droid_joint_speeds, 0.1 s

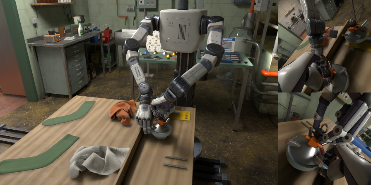R joints 70 -1 -119 49 -147 24 -97, 677 73 23, 14 11 -98, 91 37 18, 13, tips 16 32 124, 24 60 125, 6 60 125, -11 43 56, -22 42 51. L joints 70 15 -76 31 110 -79 -96, 652 139 118, 0 1 -100, 22 97 1, 25, tips 16 -25 124, 24 -64 125, 6 -66 125, -10 -43 56, -22 -42 51. Torso joints 798. Base. Camera 1494 517 662, -78 -47 -41, -51 86 -2

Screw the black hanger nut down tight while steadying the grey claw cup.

[0.00, 0.01, 0.01, 0.02, -0.02, 0.00, 0.01, 1.00, 0.000, 0.000, 0.000, 0.000, 0.000, 0.000, 0.000, 0.000, 0.000, 0.000, 0.000, 0.000, 0.000, 0.000, 0.000, -0.20, 0.64, -0.04, 1.31, -0.38, 1.11, 1.85, 0.58, 0.001, 0.025, 0.000, 0.001, -0.035, 0.000, 0.000, -0.023, -0.001, 0.001, 0.006, 0.021, 0.004, 0.017, 0.023, 0.000, 0.000, 0.000, 0.00]
